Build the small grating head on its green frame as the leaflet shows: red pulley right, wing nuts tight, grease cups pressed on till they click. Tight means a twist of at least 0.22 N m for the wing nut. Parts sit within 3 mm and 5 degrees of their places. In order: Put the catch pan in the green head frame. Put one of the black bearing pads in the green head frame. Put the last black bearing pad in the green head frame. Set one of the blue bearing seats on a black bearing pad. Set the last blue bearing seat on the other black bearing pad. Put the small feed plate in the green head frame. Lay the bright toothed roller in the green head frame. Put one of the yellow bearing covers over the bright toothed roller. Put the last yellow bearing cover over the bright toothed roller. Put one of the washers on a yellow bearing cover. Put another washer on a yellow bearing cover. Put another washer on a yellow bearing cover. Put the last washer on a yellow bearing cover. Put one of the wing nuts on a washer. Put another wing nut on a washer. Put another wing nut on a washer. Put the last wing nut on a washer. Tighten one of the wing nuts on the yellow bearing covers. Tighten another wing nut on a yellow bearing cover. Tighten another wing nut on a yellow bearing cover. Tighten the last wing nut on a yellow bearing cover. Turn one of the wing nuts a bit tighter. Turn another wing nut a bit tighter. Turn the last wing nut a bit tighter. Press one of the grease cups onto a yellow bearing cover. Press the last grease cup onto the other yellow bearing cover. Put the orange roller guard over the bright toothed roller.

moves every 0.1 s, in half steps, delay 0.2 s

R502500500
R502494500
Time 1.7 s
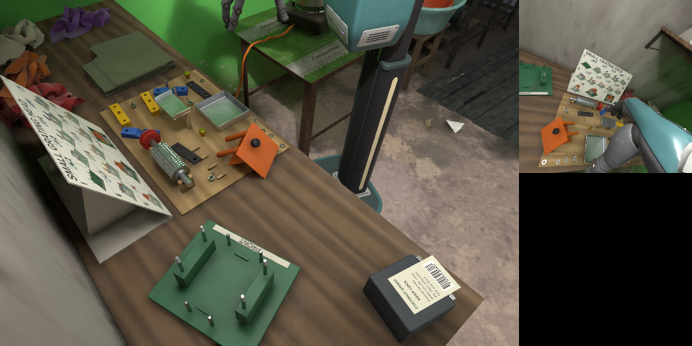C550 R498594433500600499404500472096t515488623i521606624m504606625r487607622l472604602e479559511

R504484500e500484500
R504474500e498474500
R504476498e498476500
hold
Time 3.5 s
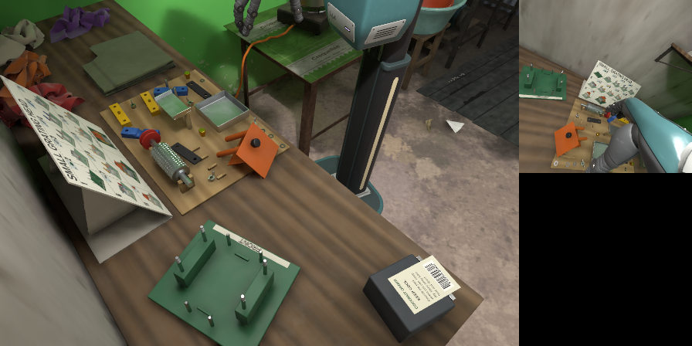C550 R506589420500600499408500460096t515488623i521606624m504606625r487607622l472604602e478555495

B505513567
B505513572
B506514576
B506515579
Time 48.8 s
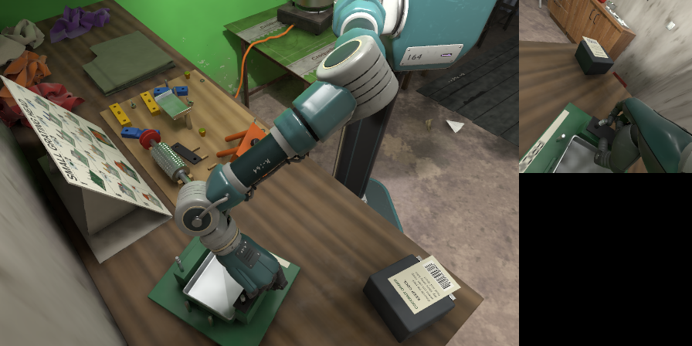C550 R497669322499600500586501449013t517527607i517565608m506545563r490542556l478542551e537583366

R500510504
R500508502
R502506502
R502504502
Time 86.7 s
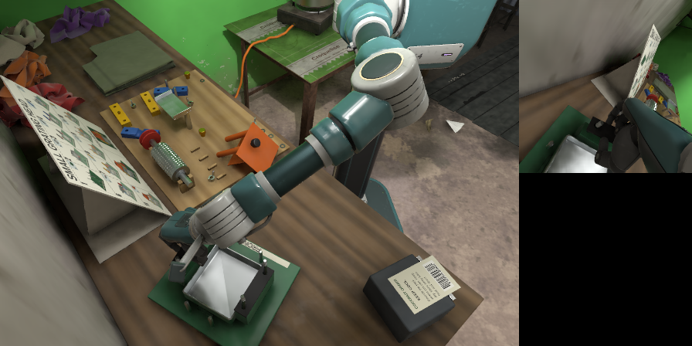C550 R460665334500600498414501551013t517527606i518566608m506545563r490543556l478541551e549587364

hold
hold
R504494504496500502500
R504492504492500502500
R504492504490500504500
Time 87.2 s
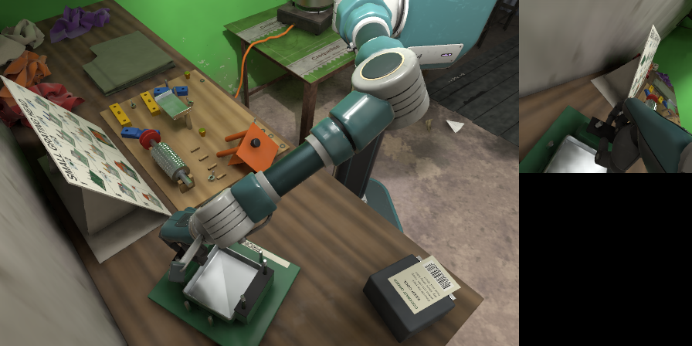C550 R461665334499600498414500551013t517527606i518565608m506545563r490543556l478541551e550586364

R504490504488500504500
R504490504486500506500
R504488504486500506500
R504490504488500504500
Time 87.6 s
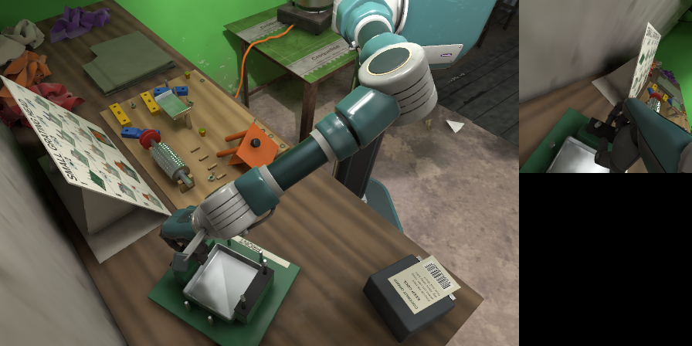C550 R461664334497599490414502551013t517527606i518566609m506545563r490543556l478541551e552584364

R502492502490500504500
R502492502
hold
hold
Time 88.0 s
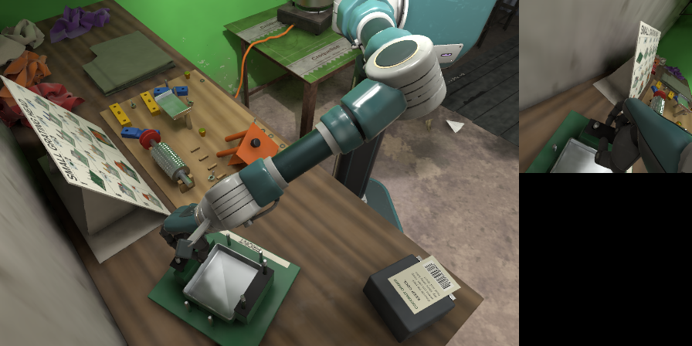C550 R461663334493598482414503551013t517528606i518566609m506545563r490543556l478541551e555581365

hold
R502498502
hold
hold
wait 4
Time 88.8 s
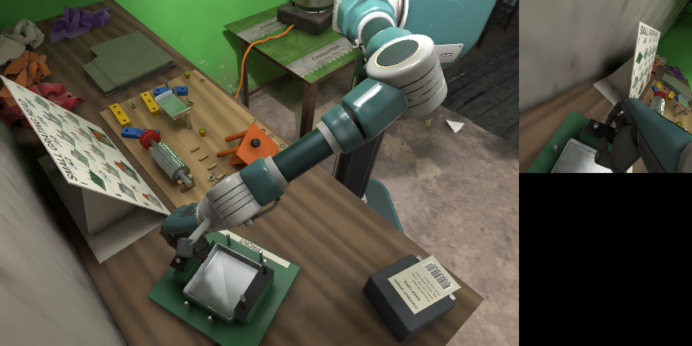C550 R461663334493598482414503551013t517528606i517566609m506545563r490543556l478541551e555581365

hold
Rt501503499i501494497
Rt500501499i500498499
Rt500499500i500501500
Rt500498500i500502500
Rt500497500i500502500
Rt500497500i500503500
Rt499495500i499506499m500499502r500499502l500499501
Ri499505499m500499506r500497503l500499503
Rt500498500i499502499m500498507r500499503l501498507
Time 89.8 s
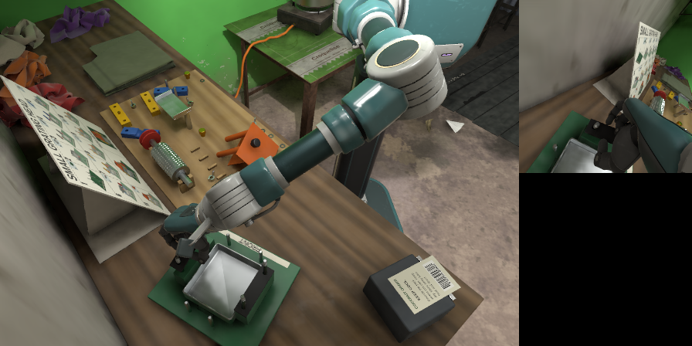C550 R461663334493598482414503551018t517524606i517569609m506545563r490543556l478541551e555582365

Rm500499507r500499506
R502496502m500500505r500499505l500500503
R502488502m500501504r500500504l500500502
R502478502r500500502l500500502
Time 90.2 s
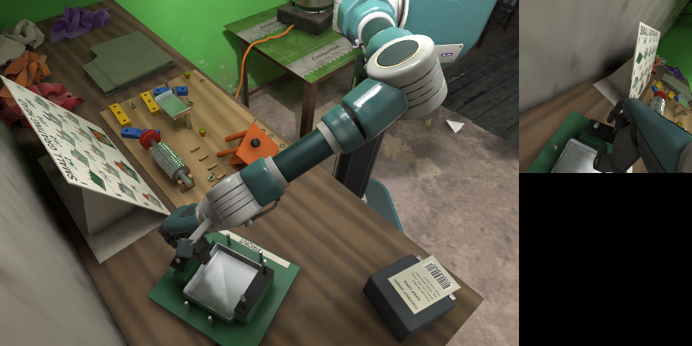C550 R461663334493598482414503551022t516522606i516573608m506543571r490541561l479539557e555582365

R502464502r500500502
R502460502
R502472502
Rr500500501
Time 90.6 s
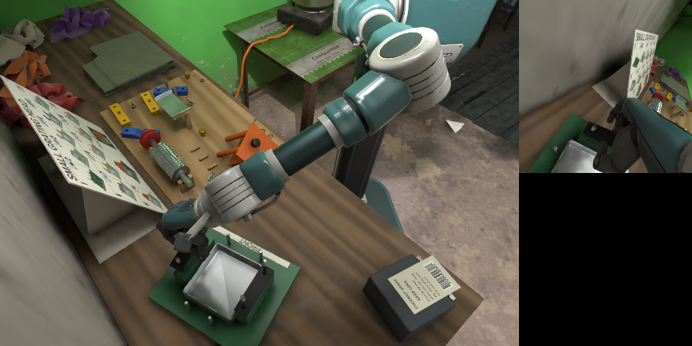C550 R461658334493598482414503551022t517522606i516573608m506544574r490540565l478539559e555579365

hold
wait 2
Rt501497505i500504506m500500506
Rt502488514i501515515m499503523
Rt500477517i504526516m498525544
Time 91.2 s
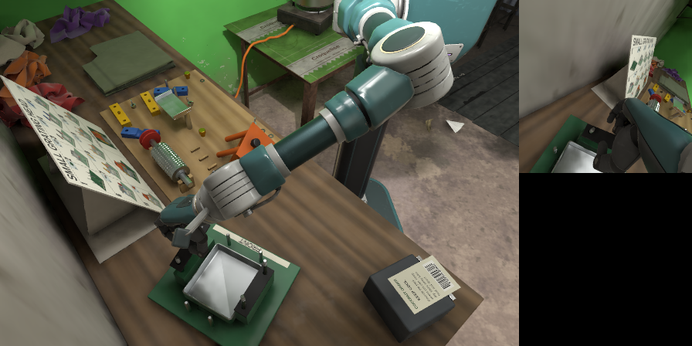C550 R461656334493598482414503551022t516522606i516573608m506544574r490540566l478539559e556577366

Rt499471512i504524510m499557544
Rt500478504i506517502m500559528
Rt498488499m502540507
Ri503503499m502515499
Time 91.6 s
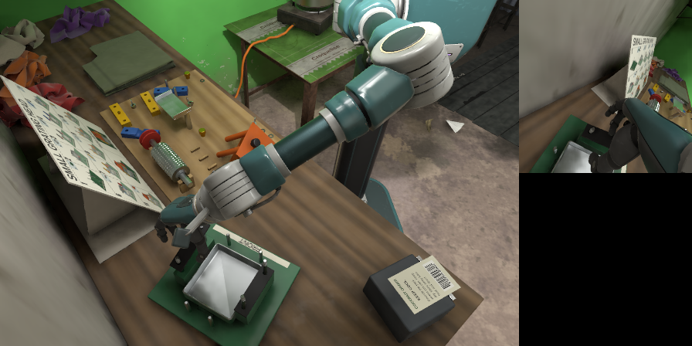C550 R461656334493598482414503551067t517500624i519598625m504565618r490540566l478539559e556577366

Rt498498499m501504499
Rt499499500
Rt500509501i501497500m500495500
R502498502502502498500t500516502i501492500m500489500
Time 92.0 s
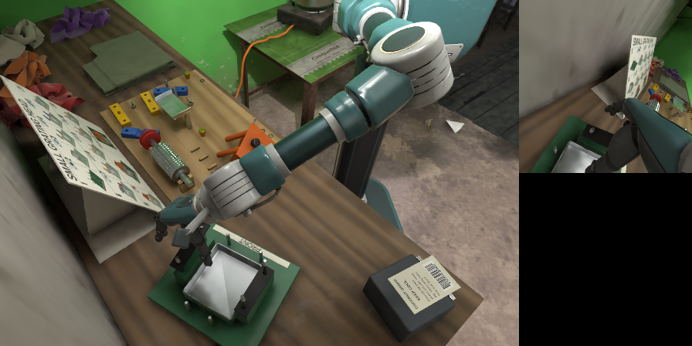C550 R461656334493598482414503551096t515488623i523603625m506606625r490540566l478539559e556577366

R502496502506502496500t500516501i500491499m500487500
R500496500510500494500t500512500i500494499m500487500
R500498498512500494500t500511500i500493499m500488500
R498496498514500492500t500514500i500489500m500488500
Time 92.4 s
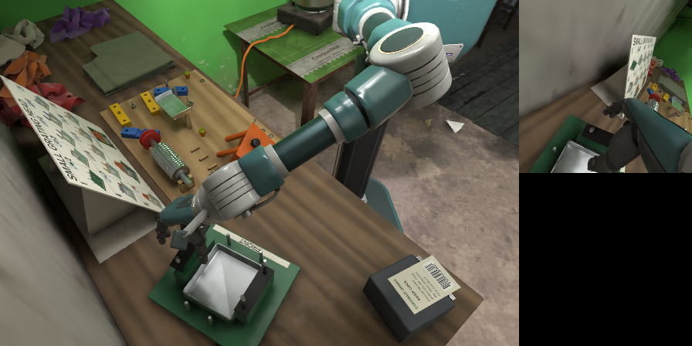C550 R461656334494599484414503552079t515502625i524594626m506596625r490540566l478539559e555577366

R498494498516500492500t500513500i500489500m500488500
R498494498518500490500t500504500i500489500m500488500
R500496498518500490500t500502500i500495500m500495500
R498496498520500489500t500502500i500495500m500496500
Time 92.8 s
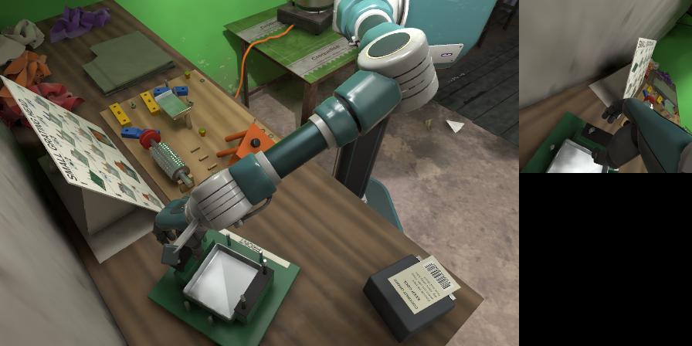C550 R460655333500600495415503552051t515516625i524583626m506581625r490540566l478539559e550579365

R498496498520500489500i500496500
R498496498518500490500t500501500i500498500
R500496498514500490500i500499500
R500496500512500492500t500503500i500498500m500499500
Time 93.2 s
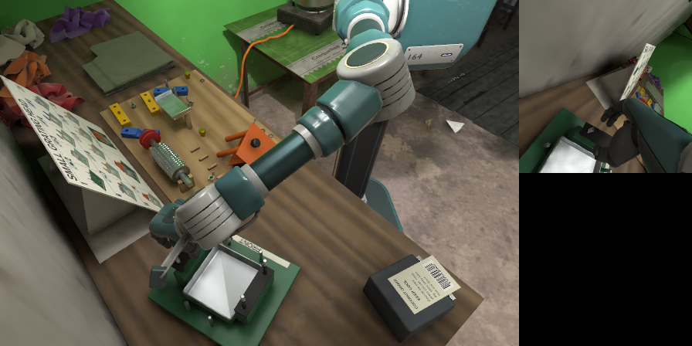C550 R460655333508599509415502552041t515519625i524576626m506574625r490540566l478539559e543583365

R502496500510500494500t500501500
R502498502510500496500i500499500
R502498502506500496500
hold
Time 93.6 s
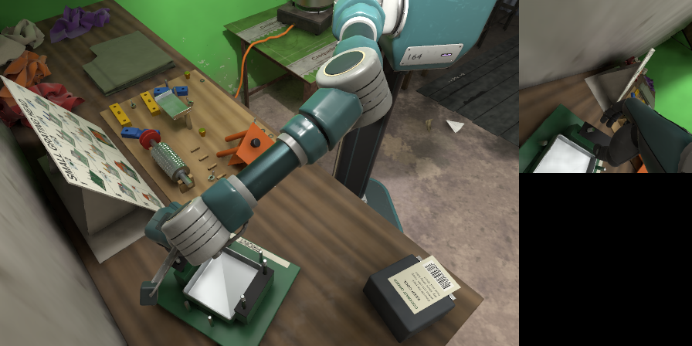C550 R460654333514597519415502553038t515521625i524573626m506573625r490540566l478539559e536587366

hold
hold
R502510504500498502500
R502522504500496504500
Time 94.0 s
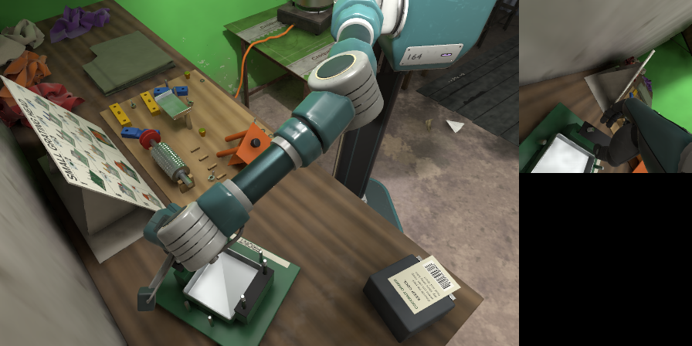C550 R459654333516596522415502553038t515520625i524573626m506573625r490540566l478539559e533588366

R502526504498496504500
R504520504
R504516504500498502500
R502514504
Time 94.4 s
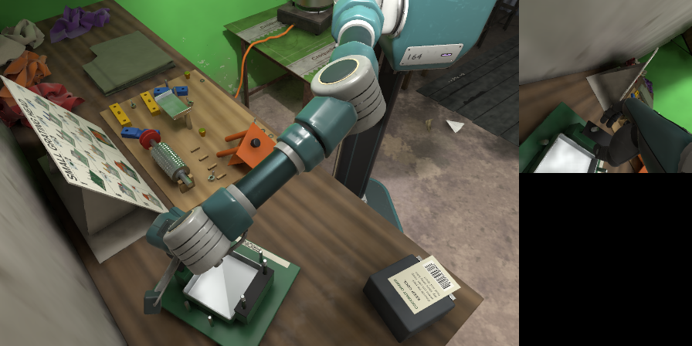C550 R459658333514597522414501551038t515520625i524573626m506573625r490540566l478539559e535590366

hold
hold
hold
hold
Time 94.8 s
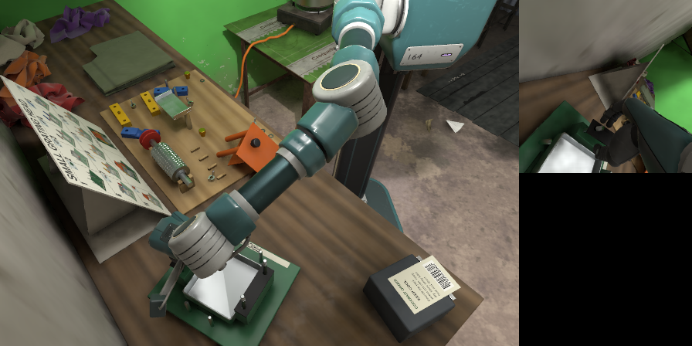C550 R459661333513597522414500550038t515520625i524573626m506573625r490540566l478539559e535592365

R502498502
Rt500505500i500495500m500495500
hold
Rt500505500i500494500
Rt500505500i500494500m500495500
Rt500505500i500494500
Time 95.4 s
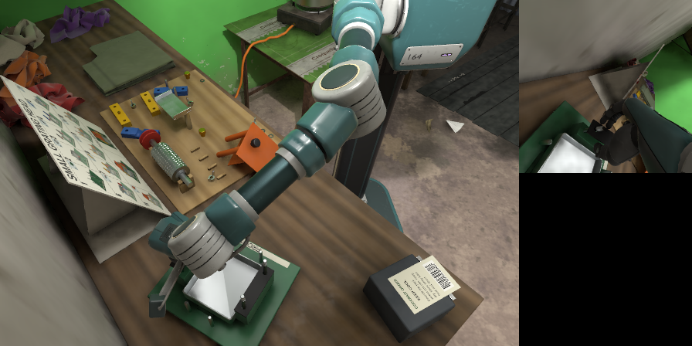C550 R459661333513597522414500550031t515524625i524570626m506569625r490540566l478539559e535592366

Rt499500500i500497500m500495500
Rt500506498i500496499m500498499
Rt501518495i499492497m500494497r500500498l501500498
Rt503528490i498487495m500490495r500500497
Rt503529489i498486495m499488495l501500497
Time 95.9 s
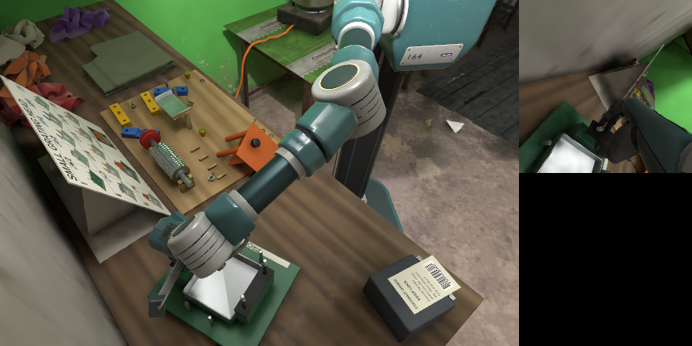C550 R459661333513597522414500550026t515525625i524566626m506566626r490540566l478539559e535592366

Ri498485495m499487495r500500497
Rt503528490r500500497l500500498
Rl500500498
Rr500500497l500500498
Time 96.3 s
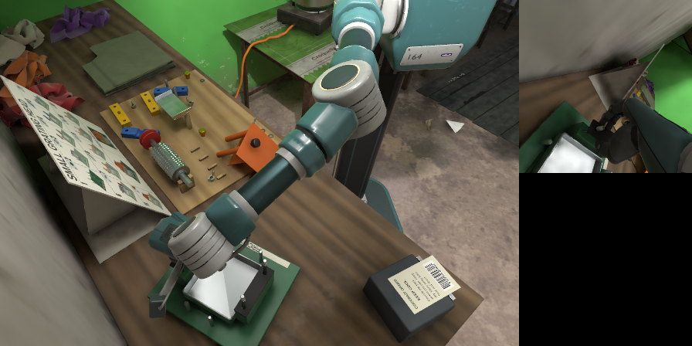C550 R459661333513597522414500550022t515528624i524565625m506565625r490540563l479539557e535592366

hold
R502496504498500500500r500501497l500501498
R504496504494500502500
R504494504492500504500
R504492504492500506500r499501498l500501498
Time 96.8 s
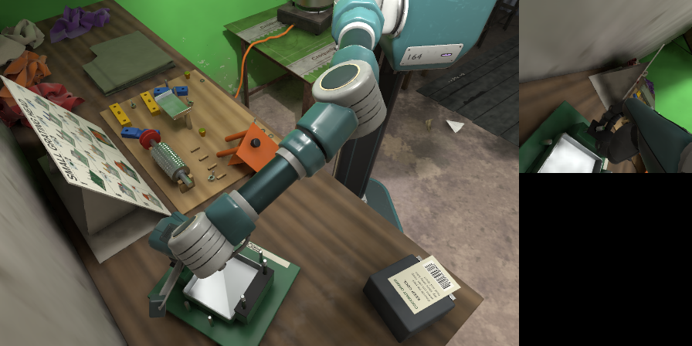C550 R459661333513597522414500550023t515528624i524565625m506565625r491540559l479540554e536592365

R504490506492500506500
R504488506492498506500
R504488506490498506500
R504484506490498506500r500502499l500501500
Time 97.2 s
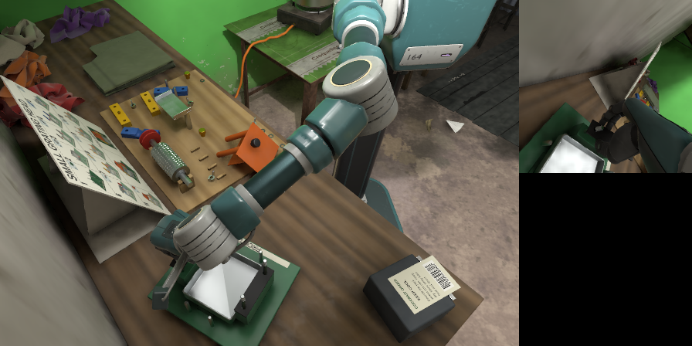C550 R460661333509598516414500550023t516528624i524565625m506565625r490542557l478541552e540589365

R504482506492500506500
R502482506492500504500
R502482504494500504500
hold
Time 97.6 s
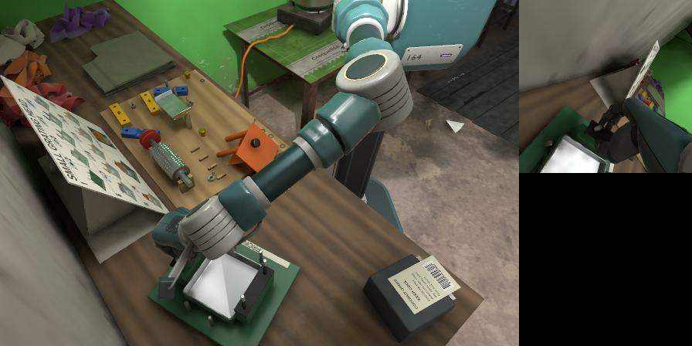C550 R460661333505599510413500549023t516528624i524566625m506565625r490543556l478542551e545586365

Ri499492498m500489495
Rt501510496i499493498m500493498
R502504502500500500500t498484506i501507503m501508505r500499502l501499502
Rt498490506i501502503m500503505r500497510l501497509
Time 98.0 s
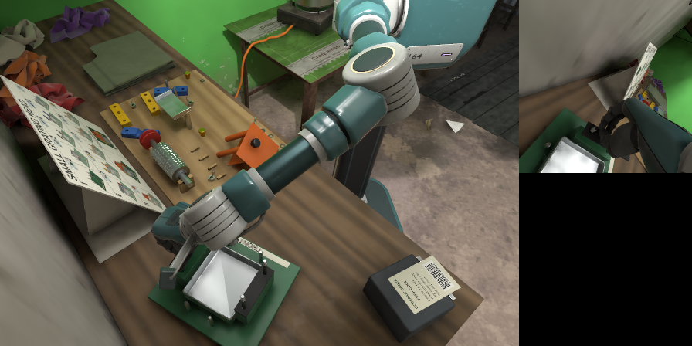C550 R460658333503600507413499549000t517548618i523556623m506554621r490543556l478542551e546585365

Rt499493505i501501502m500502504r500497510l501497508
Rt500501502i500496501m500500503
Rt500505500i500493499m500503501
R502498502500500500500t500505500i500494500
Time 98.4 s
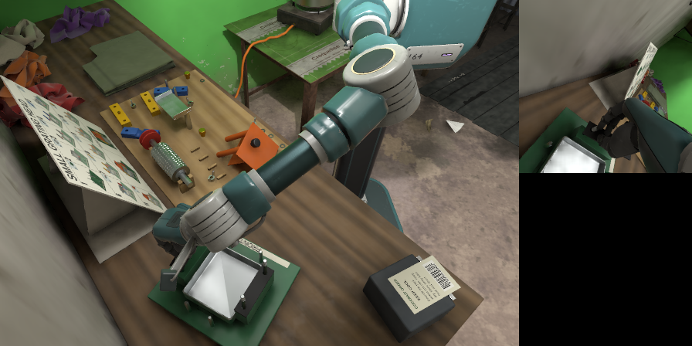C550 R460658333503600507413499549005t515537624i524559626m506555624r490540564l479539558e546585365

Rt500507498i499496499m500499500
Rt502515494i498493497m500493498r500501498l500501498
Rt503524488i497489494m499488495r500500497l501500497
Rt503523488i497488494m499489495
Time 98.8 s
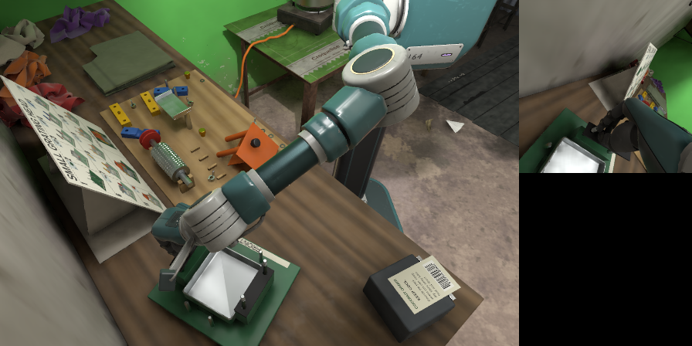C550 R460658333503600507413499549000t515543624i524553626m506556624r490540566l479539559e546585365

Rt503522488i497487494m499489494r500500497l501500497
Rt503516492i497490496m500492496r500500497
Rt501507497i499495498m501497499l500500498
Rt500497501i499499500m501502502r500500497l500500498
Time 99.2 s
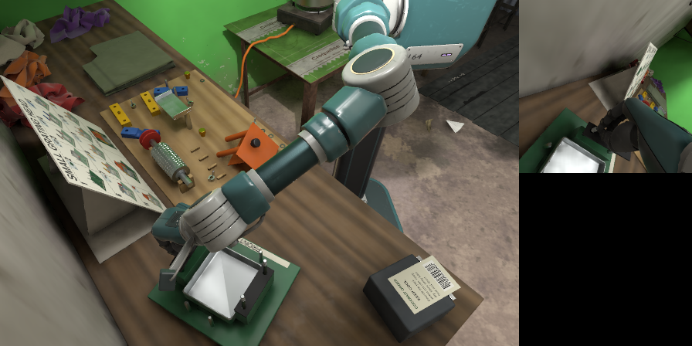C550 R460658333503600507413499549000t515549622i524552625m505551623r490540563l479539556e546585365

Rt499496501i501500500m501503502l500500498
Rt499497500r500501498l500501498
Ri500499500r500502499l500501500
Rr500501501
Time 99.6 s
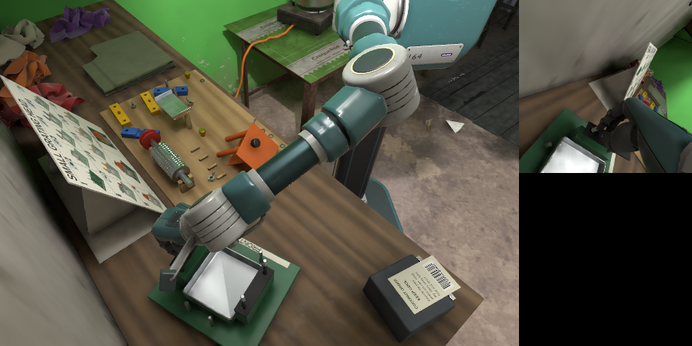C550 R460658333503600507413499549000t515546623i524554626m505552624r490540559l479540554e546585365

Rl500500501
R502500502l500500501
hold
Ri499498499r500500501
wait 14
Rm500501500
hold
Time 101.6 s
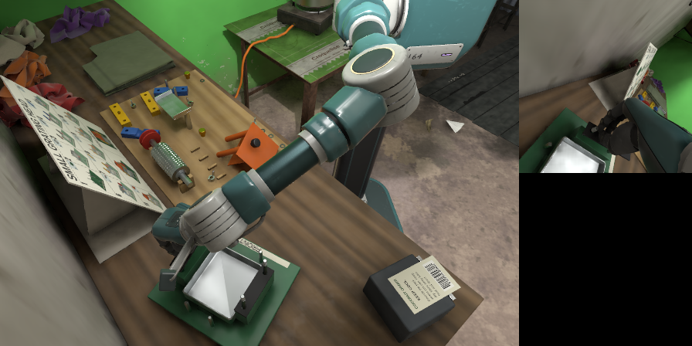C550 R460658333503600507413499549000t515545622i524553625m505552624r490541560l478540554e546585365

hold
hold
Rt499501501
hold
hold
Rt499500500
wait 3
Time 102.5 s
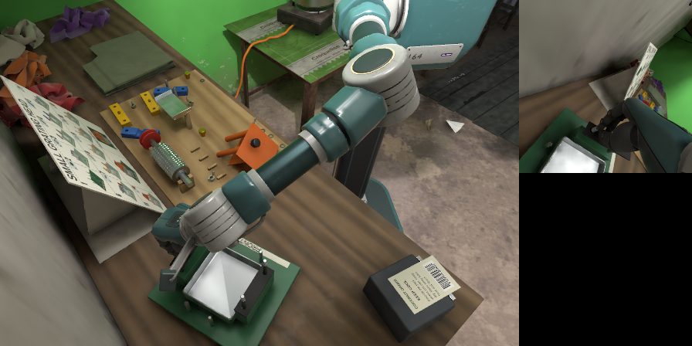C550 R460658333503600507413499549000t515545623i524554625m505552624r490541560l478540554e546585365

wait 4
Rt499499500m500501501l501500501
Rt499492501i500505500m501507501r500500502l500500502
Rt499481502i501512501m501516502r500500503l500500503
Rt499476501i502519501m501519501r500500503
Ri500515500m500518501
Rm500514500r500500502l500500502
Rm500505500
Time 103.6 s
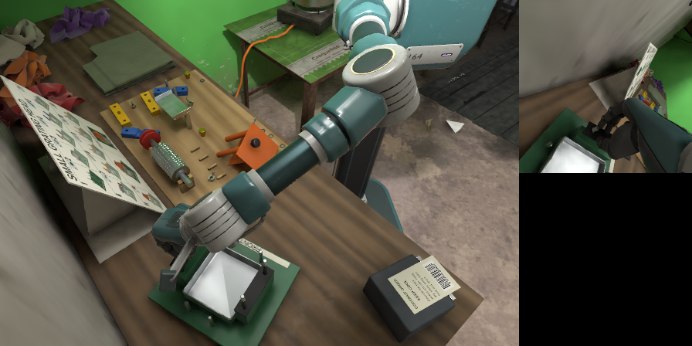C550 R460658333503600507413499549019t514530625i525564626m506563624r490541563l478540557e546585365

Rm500499500
Rt501500501r500499501l501499501
Rt501500500
hold
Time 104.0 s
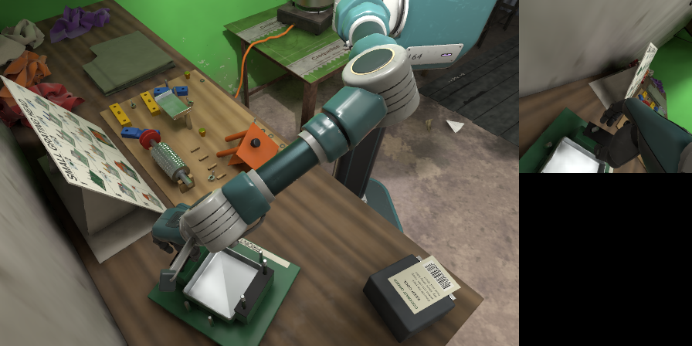C550 R460658333503600507413499549039t514520624i524573626m506575625r490541565l478540559e546585365

hold
R496506492508502494500
R492512484516504490500
R488518482520504487500
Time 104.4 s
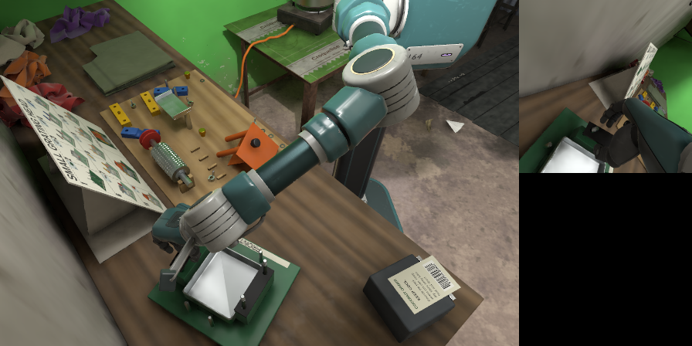C550 R460658333504600508413499549038t515520624i524573626m506573625r490540566l479539560e546585365

R490514484518502488500
R496510494
R502508502502500498500
R506506504
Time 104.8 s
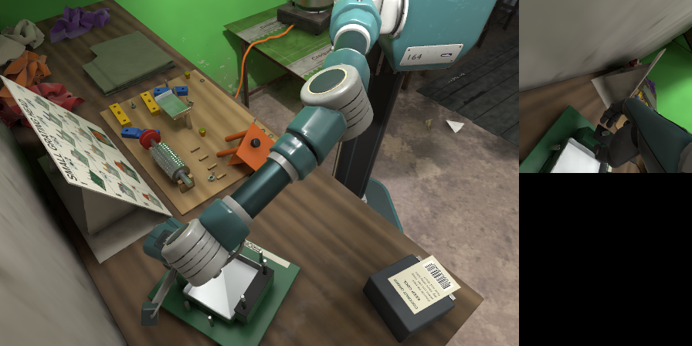C550 R457662329512597521414500551038t515520624i524573626m506573625r490540566l479539560e531594366

R504506504
hold
R502502504
hold
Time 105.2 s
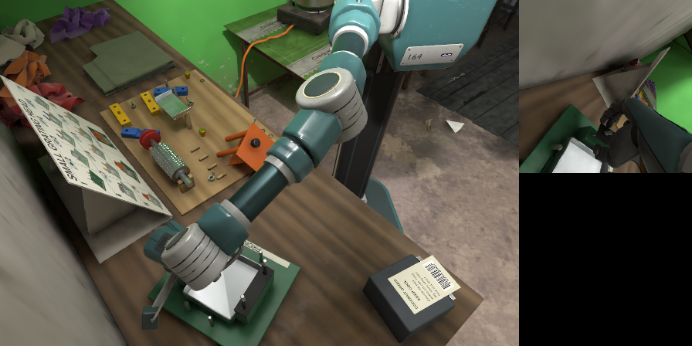C550 R457663329513597521414500551038t515520624i524573626m506573625r490540566l479539560e529596367

hold
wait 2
R504496506t500504500i500494500m500496500
R504494506
Rt500504500i500494500m500496500
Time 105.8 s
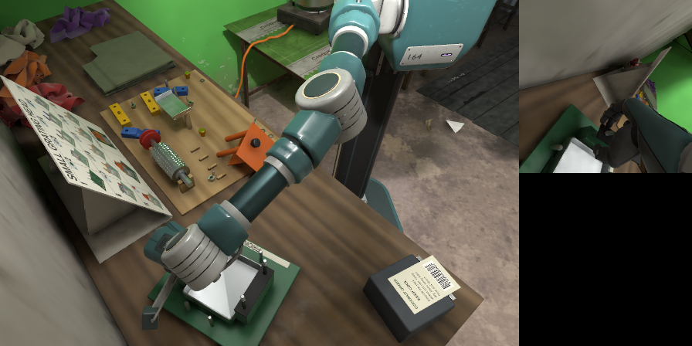C550 R457664329513597521414500551038t515520624i524573626m506573625r490540566l479539560e529597367

Rt500504500i500494500m500496500
Ri500499499m500496500
R502498504t500504500i500500499m500496500
Rt500504500m500495500
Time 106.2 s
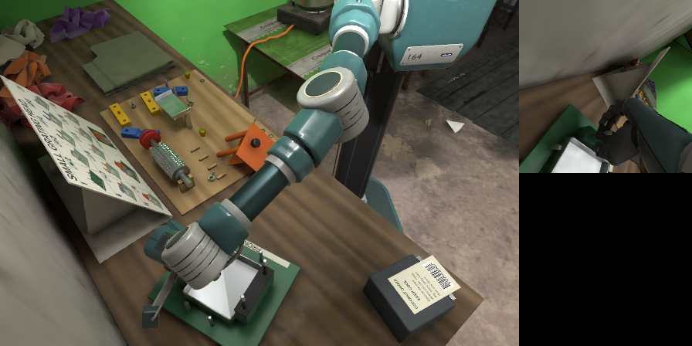C550 R457663329513597521414500551027t515525624i524566626m506568625r490540566l479539560e530596367

Rt500504499i499496499m500498499
R502498504t501514496i498490498m500493497r500500498l500500498
Rt502524491i498485496m499489494r500500497
Rt503526491i498485496m499488495l501500497
R502496504t503526491m499488495r500500497
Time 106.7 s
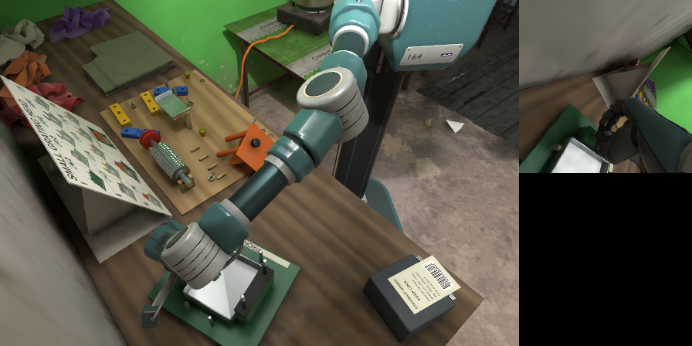C550 R457663329513597521414500551024t515527624i524566625m506566625r490540565l479539559e530596367

Rr500500497l501500498
Rl500500498
R502494504498500500500r500500497l500500498
R504494504496502502500
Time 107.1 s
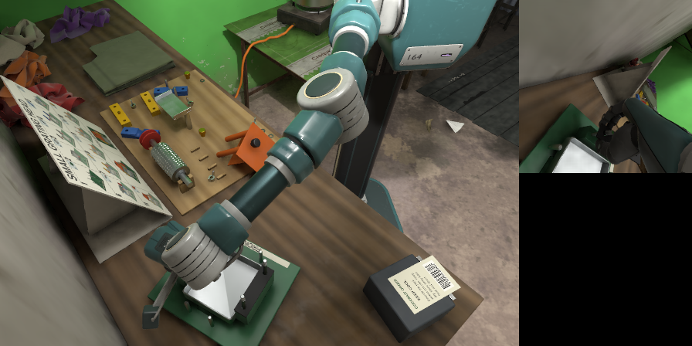C550 R457664329513597521414500551020t515529624i523563625m506563624r491540562l480539556e530596367

R504492504494502504500r500500497l500501498
R502490504494500504500
R502486506492498506500
R502484506490498506500t502524491i498486496m500490496r499501499l500501498
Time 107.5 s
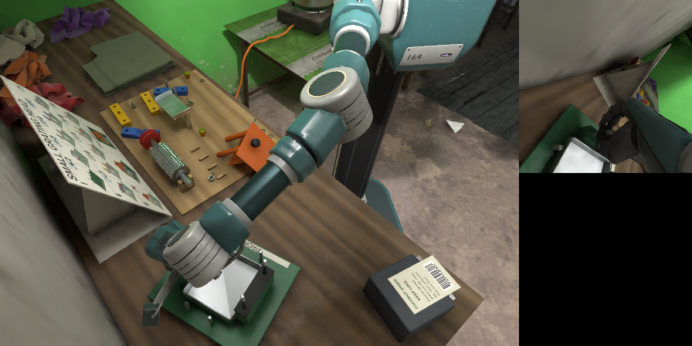C550 R458664329512598518415501552019t515530624i523563625m506563624r491540559l479540554e532595366

R502482504492498506500
R502480504492500506500
R502478504492500506500t502525491i498485495r500501499l500501499
R502478504494500506500
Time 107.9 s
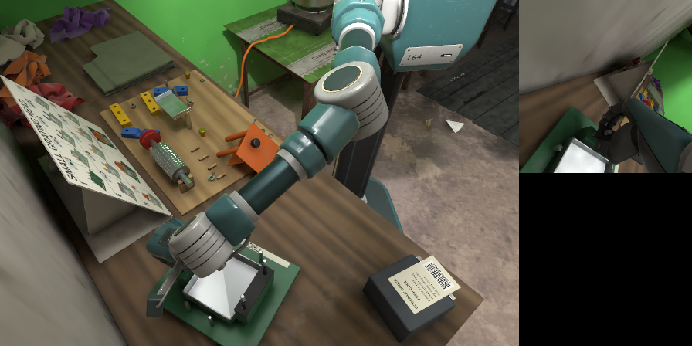C550 R458664329509599513414501551020t515529624i523564626m506563624r490541557l479541552e537592365

hold
R502480504i498485495r500502499
hold
hold
